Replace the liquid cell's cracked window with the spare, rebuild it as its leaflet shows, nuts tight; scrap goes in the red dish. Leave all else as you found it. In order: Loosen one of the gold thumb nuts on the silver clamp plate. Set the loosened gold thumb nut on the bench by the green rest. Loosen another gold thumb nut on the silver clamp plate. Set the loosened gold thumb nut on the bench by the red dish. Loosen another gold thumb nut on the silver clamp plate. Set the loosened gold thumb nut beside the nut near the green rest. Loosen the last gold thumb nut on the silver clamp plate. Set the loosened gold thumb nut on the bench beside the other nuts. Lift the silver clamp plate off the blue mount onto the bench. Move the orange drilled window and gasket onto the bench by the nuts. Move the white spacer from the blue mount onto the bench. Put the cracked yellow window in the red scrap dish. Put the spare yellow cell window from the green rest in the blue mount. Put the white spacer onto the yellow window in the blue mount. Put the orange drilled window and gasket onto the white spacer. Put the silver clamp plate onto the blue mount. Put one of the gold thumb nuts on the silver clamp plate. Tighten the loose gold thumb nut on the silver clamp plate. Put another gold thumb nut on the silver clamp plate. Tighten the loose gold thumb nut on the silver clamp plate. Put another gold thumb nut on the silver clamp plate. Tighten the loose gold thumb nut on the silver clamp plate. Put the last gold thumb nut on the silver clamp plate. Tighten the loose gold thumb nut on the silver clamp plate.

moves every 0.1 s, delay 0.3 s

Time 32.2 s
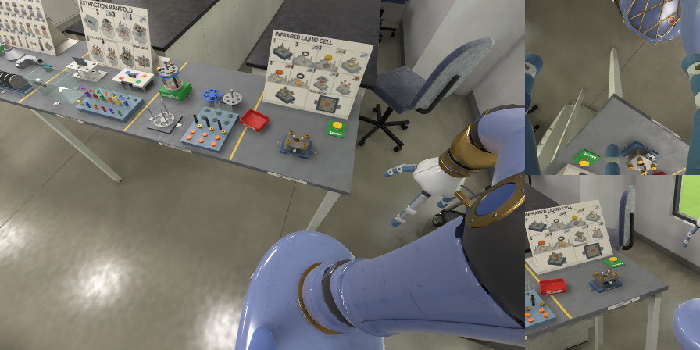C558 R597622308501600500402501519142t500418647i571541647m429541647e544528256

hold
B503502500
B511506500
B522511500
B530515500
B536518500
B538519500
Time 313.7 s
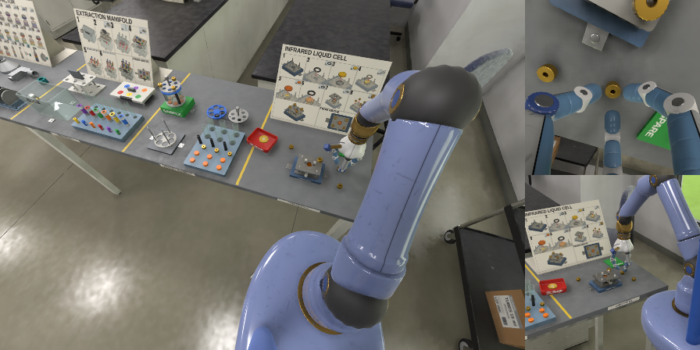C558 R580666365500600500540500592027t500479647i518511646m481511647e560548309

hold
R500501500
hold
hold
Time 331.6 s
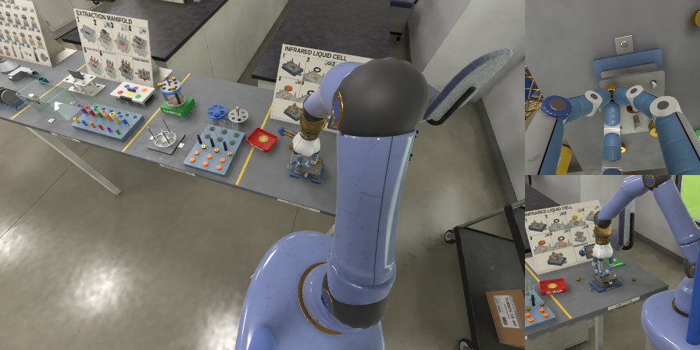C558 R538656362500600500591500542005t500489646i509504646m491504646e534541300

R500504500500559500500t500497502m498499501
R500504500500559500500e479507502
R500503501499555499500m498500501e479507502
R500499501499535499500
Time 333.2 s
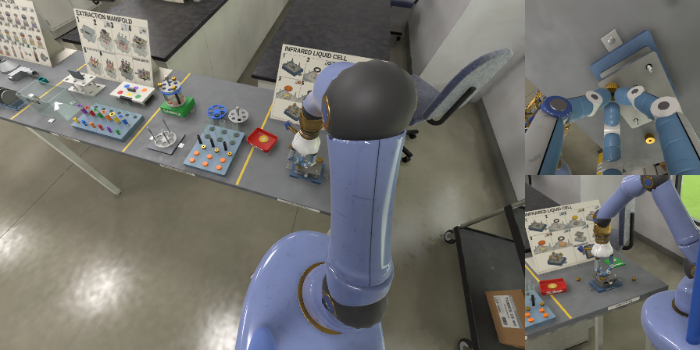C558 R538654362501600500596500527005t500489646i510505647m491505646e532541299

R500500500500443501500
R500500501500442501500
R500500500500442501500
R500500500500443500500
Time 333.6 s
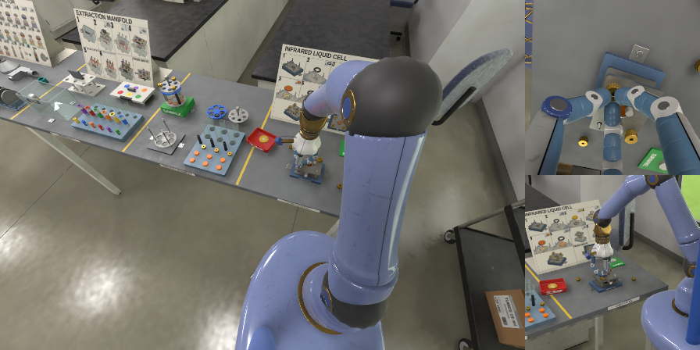C558 R538655361500600500540500592005t500489646i510505647m491505646e538540299

R500499500501443500500
R500499500500442501500
R500500499500442501500
R500500500500443501500
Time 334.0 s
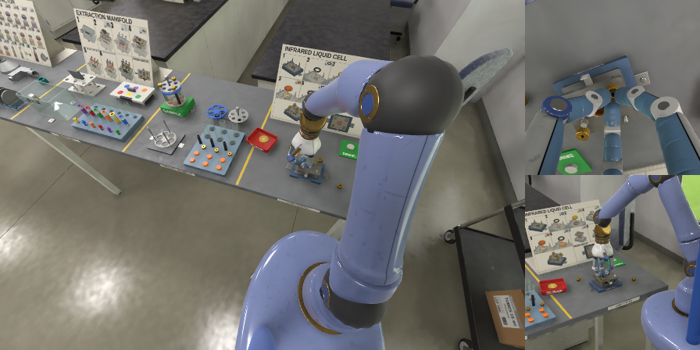C558 R538655362500600500454500589005t500489646i510505647m491505646e544540300

R500500500500443501500e509501501
R500500500500442500500
R500500500501442500500
R500500500501443501500
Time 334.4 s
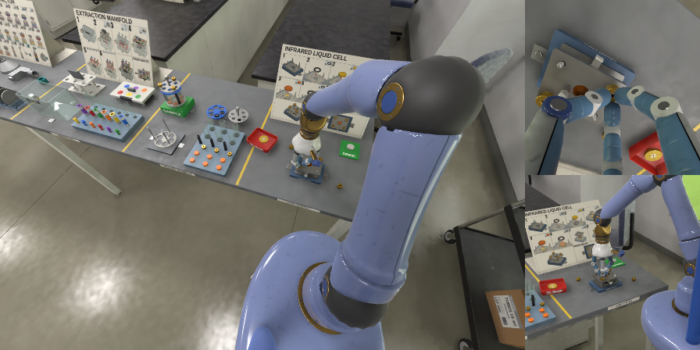C558 R538654362500600500402500521005t500489646i510505647m491505646e550540300

R500500499500443501500
R500500499500443500500
R500500500501447500500
R500505500500467501500
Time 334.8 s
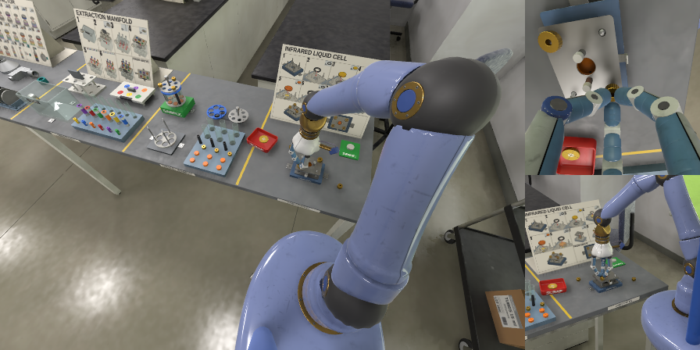C558 R538654362500600500422500437005t500489646i510505647m491505646e554541301

R500508500500489501500
R500506500
Rm499500501
Ri499500499
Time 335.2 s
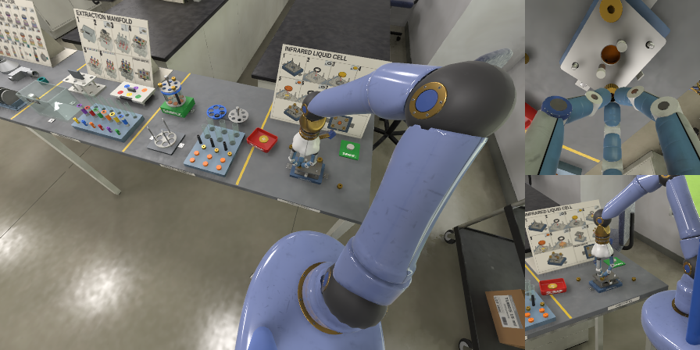C558 R538655362500600500483500401005t500489646i510505647m491505646e560543302

Rm498501502
R501504500500504499500
R501504500499525499500
R501504500499547500500m497501503
R501504500499557499500t500500501
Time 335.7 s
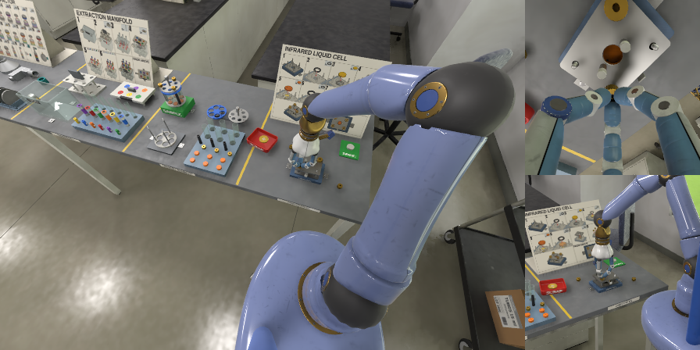C558 R538656362500600500485500401005t500489646i510505646m492505645e560543302

R502504500499560499500m496501503
R502505500499559499500
R502505500499559499500
R502505499499559499500m496501503
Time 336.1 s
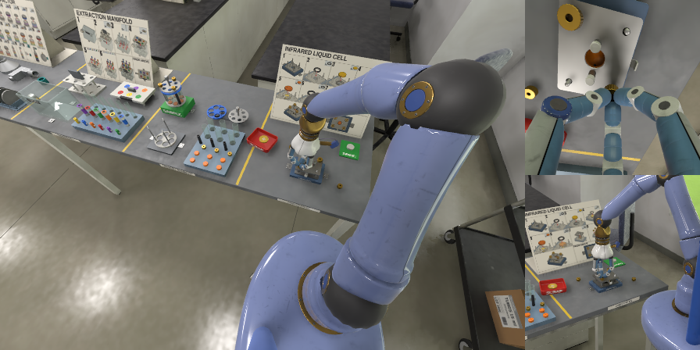C558 R538656362500600500433500425004t500489646i509505646m492505646e556542302

R502505499499559499500t500499500m495501503
R502505499499560499500
R501505499498559499500t500499500
R501505499498559499500i500500501
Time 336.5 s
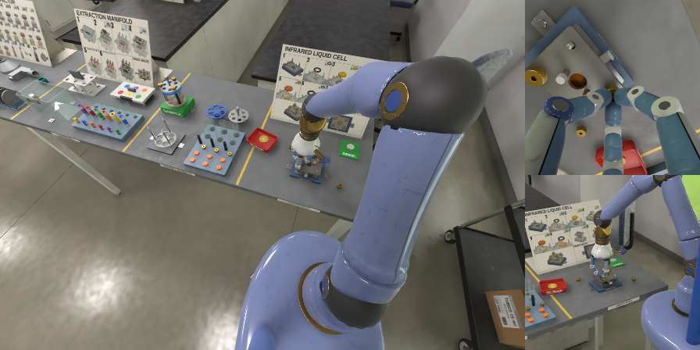C558 R538656362499600501400499504004t500490647i509505646m492506646e550541301

R501505499499559499500m494500504
R501505498499559500500
R501505498499560500500m492500504
R500505499499560500500
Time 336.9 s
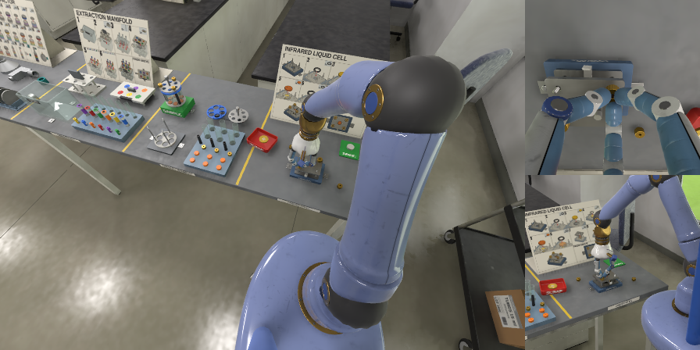C558 R538656362500600500440500580005t500489647i510506647m493506646e544540301

R500505499499559500500i499499499m491500504
R500505499499559500500i499500499m491501504
R500505499499559499500m490501504
R499505499499559499500
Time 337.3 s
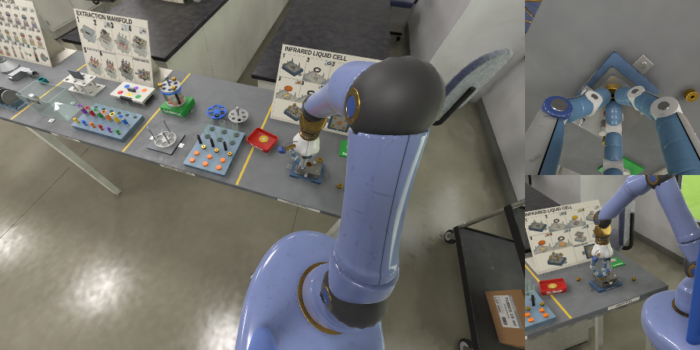C558 R538656362500600501525499597005t500489647i510505647m493505646e538541300

R499505499500559500500m489502505
R500505499500559500500
R500505500500559500500m489503505
R499505500500560499500e480506501
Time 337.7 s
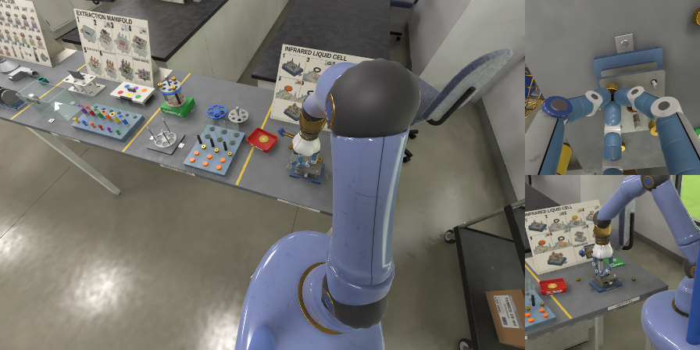C558 R539656362501600500590500543004t500489647i509505646m493504646e532541300

R499505500500559499500t500501499m489504505e478507501
R499505501500559500500
R500504501501556500500m489504505
R500500501501535499500
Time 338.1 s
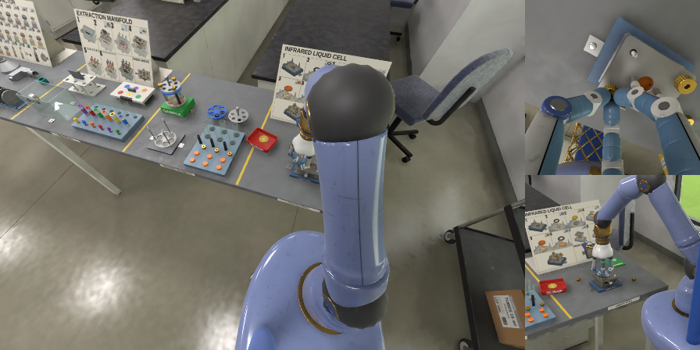C558 R539656362500600499590500456005t500489647i509505646m492504646e526543300

R499496500500508499500
R499496500500478500500m495502502
R500497500500454500500m506499497
R500499501500444500500m508498496
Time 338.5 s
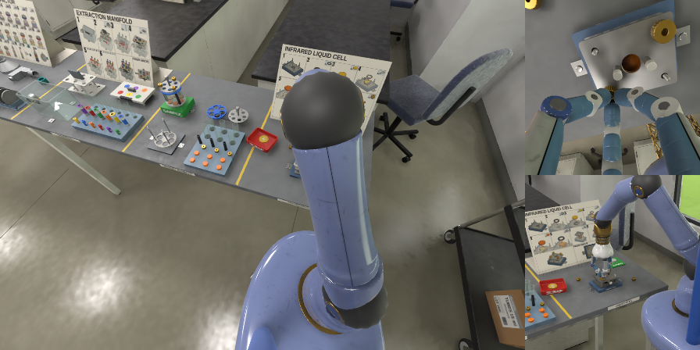C558 R539655362500600500538500408007t500490646i509505646m488506648e519544299

R500500500500442501500t500500501m507498497
R500499500500442501500
R500499500500442501500
R500500500500442501500
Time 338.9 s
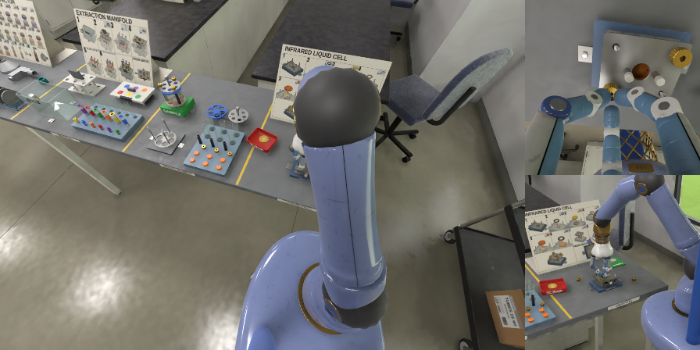C558 R538654362501600500582499443008t500490646i509505646m487507648e524543299

R500500500500442501500
R500500500500442501500
R500500500500442501500
R500500500500442501500
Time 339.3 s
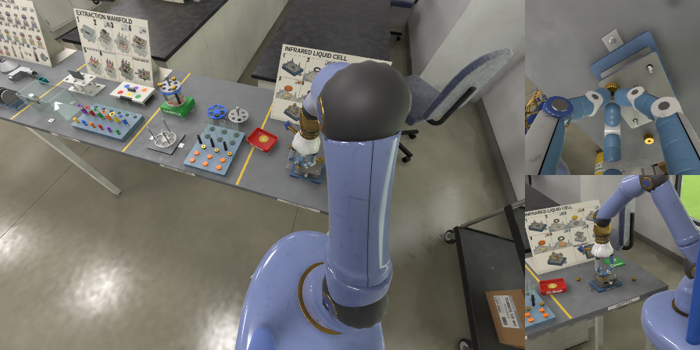C558 R538654362500600500596500529006t500490647i509505646m490506647e531541299

R500501500500446500500
R500506500500467500500
R500510499500492500500
R500508500500523500500
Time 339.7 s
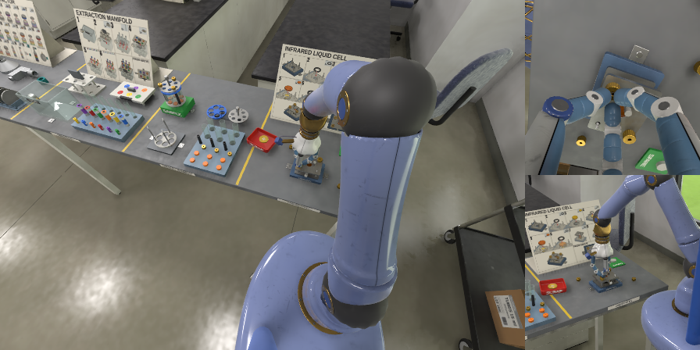C558 R538654362500600500537500593006t500490647i509505646m490506647e537540299

R501506499499548500500i501501502
R501506499499558500500
R501506499499560499500i501501502
R501506499499560499500m501500500e481505502
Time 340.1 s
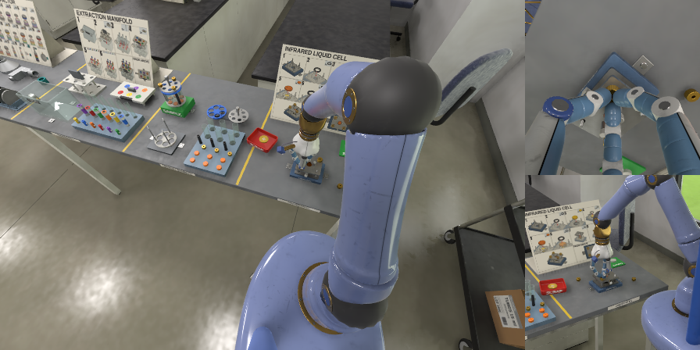C558 R538656362500600501523499597005t500490647i508505645m490506647e538541301

R500506499500560499500t500500499i502502503e480505501
R500506499500560499500
R501506499499560500500
R500506499499560500500i503504503
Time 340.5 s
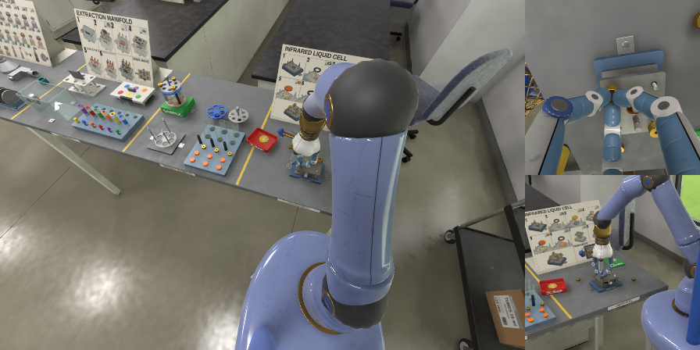C558 R538656362500600500590500544005t500489647i508504645m490505647e532541300

R500506499499560499500i503506504m500498500
R499506499499560499500i504507504
R499506500500556500500i504509504
R499506500500534500500i504510504m500496499
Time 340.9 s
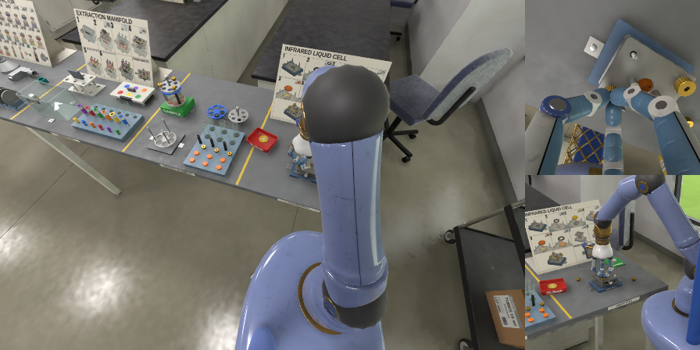C558 R539656362500600500590500457004t500489646i508501645m491507647e525543300

R499506499500513500500m500494499
Ri505512505
R499505500m500493498
R499504500499498500500t500497500i509515505m496494498
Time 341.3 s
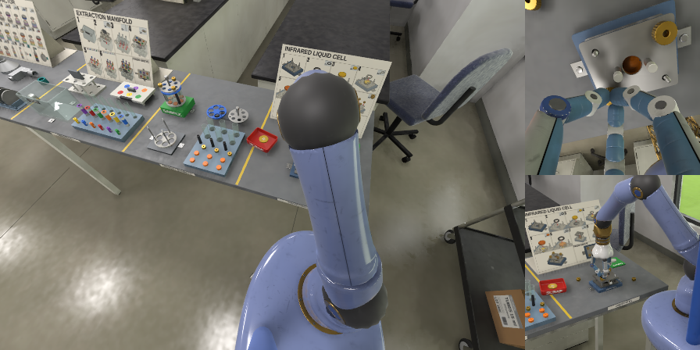C558 R539656362500600500539500408005t500489646i508501645m491510647e519545300

R499498500500488500500t500491501i515520505m491496499
R499491499500475500500t500491500i518522504m489497498
R500491499500461500500t500494500i510507500m493503500
R500496500500450501500i500495498m498505501
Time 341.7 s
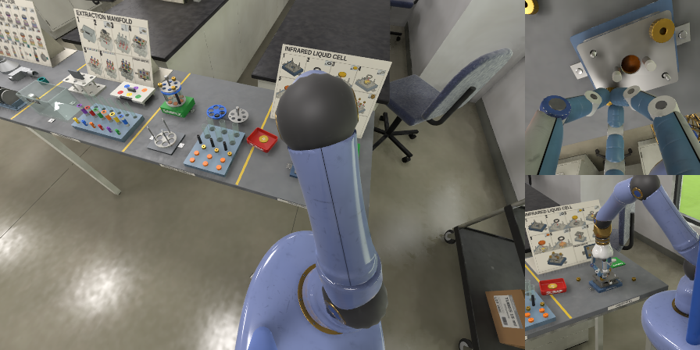C558 R539656362500600500538500408006t500488646i508501645m490509647e518545300

R500499501500446501500i496491498
R500499500500445500500i496493498
R500500499500444500500i497496499
R500500500500444501500
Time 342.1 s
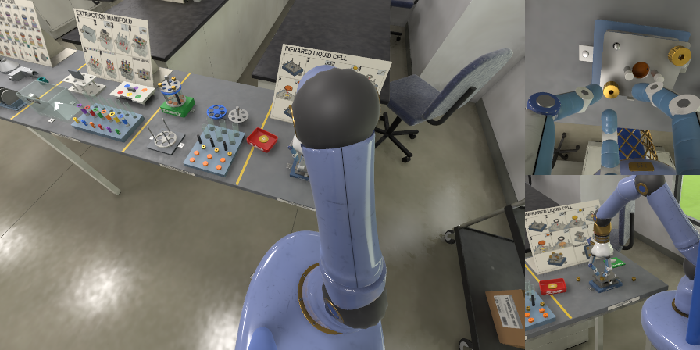C558 R538653361500600500582500442030t500480646i522517648m481508646e524542298

R500500500500445501500
R500501500500445500500
R500502500500445500500
R500504500500449501500
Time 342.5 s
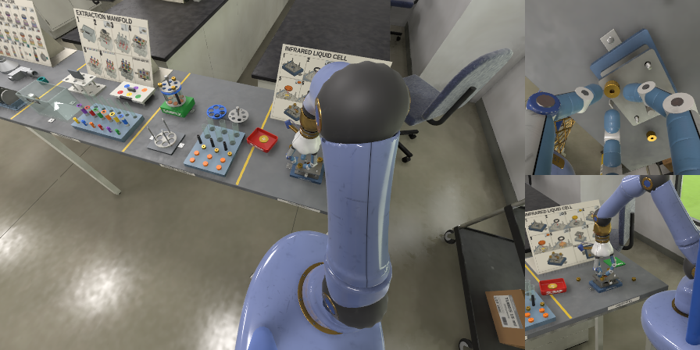C558 R538653361500600500597500524025t500480646i518511647m482510647e530541298

R501511500500469501500
R500515500500490500500
R500511500
hold
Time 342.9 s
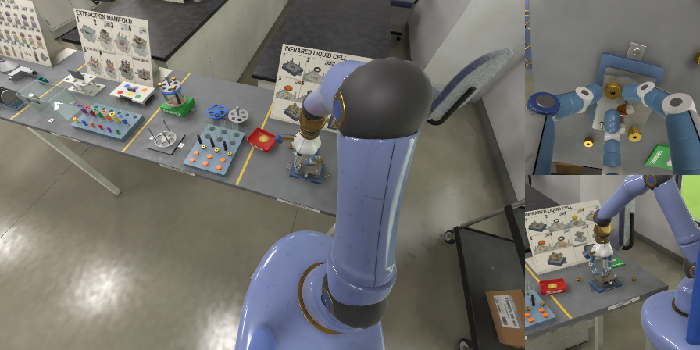C558 R538654362500600500548500588025t500480646i517510647m482510647e536540299

hold
hold
Rt500502500i498499500m503499500
Rt500505500i496497500m504498500
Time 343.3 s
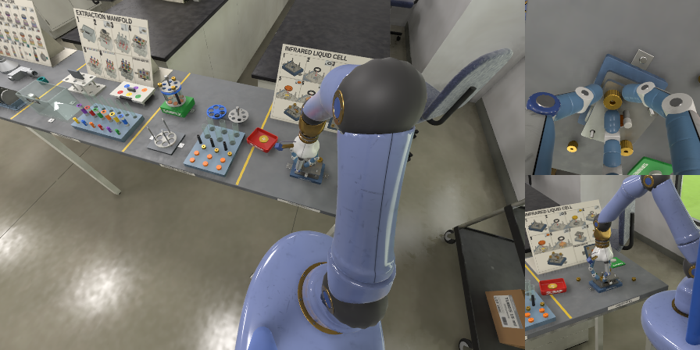C558 R538659362500600500540500592025t500480646i517510647m482510647e536542302

Ri496497500m505498500
Rt500505500i496497500m505497500
Rt500501500i499500500m505497500
Rt500499500m505497500
Rt500505498i493496497m505497497
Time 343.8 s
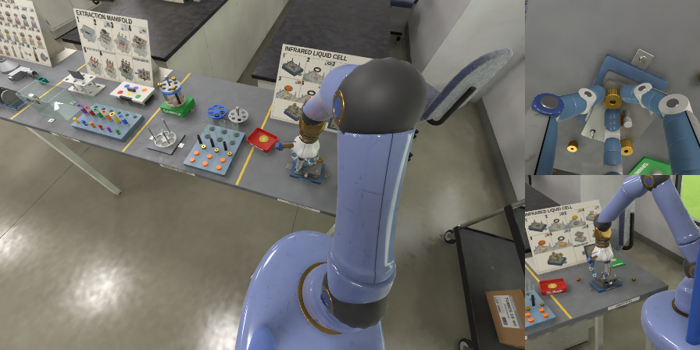C558 R539659362500600500540500591018t500483647i515508647m485508647e536542301

Rt500512494i485491491m513493491
Rt500516492i481489488m516491488
Rt500514493i482489489
Rm516491491
Rm516492491
